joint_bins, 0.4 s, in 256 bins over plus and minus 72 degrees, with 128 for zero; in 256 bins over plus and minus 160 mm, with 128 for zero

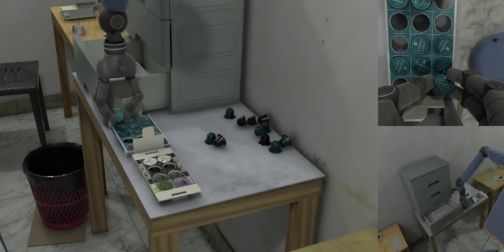R joints 90 20 -121 112 -67 -9 5, 588 -68 51, -4 -11 -99, -100 9 3, 18, tips 0 -21 177, 15 18 177, -15 22 178. Torso joints 786. Base. Camera 224 -1342 695, 37 81 -46, 91 -42 0

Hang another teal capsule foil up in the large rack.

127 127 128 128 128 128 129 5 128 128 128 128 128 128 128 128 128 128 128 128 128
